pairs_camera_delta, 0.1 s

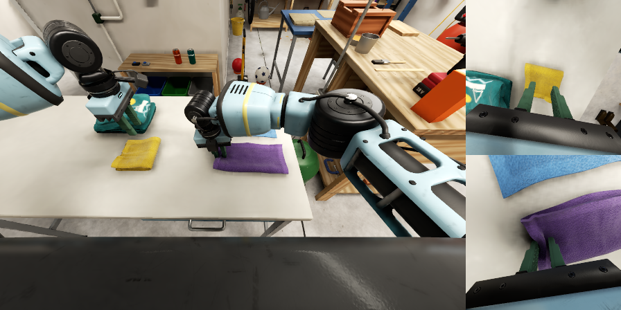R -46 -2 573, 17 57 80, 98 -6 -16, 21. L -296 -86 463, 0 55 84, 1 84 -55, 32. Base. Head 0 55. Camera 1303, 0 -58 -82

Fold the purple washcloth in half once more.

R: position x=+2 y=+1 z=+1 rotation rx=-0.5 ry=+1.5 rz=-1.1 grip=-4 | L: position x=+0 y=+0 z=+0 | base forward=+0 left=+0 turn_left=+0.0
